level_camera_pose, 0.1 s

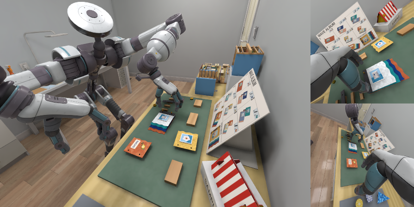R -227 282 282, -1 100 0, 84 1 55, 77, tips 21 9 153, 30 107 155, 6 107 154. L 40 421 635, 0 100 0, -91 0 41, 77, tips 21 -9 153, 30 -107 155, 6 -107 155. Camera 506, -4 53 85, 100 7 0
R443571321499600500584501555077t500500500i500500500m500500500 L510605409500600500409500541077t500500500i500500500m500500500

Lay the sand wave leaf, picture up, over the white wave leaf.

R443571320499600500584501555077 L513603399500600500408500539077i500499500m500500499
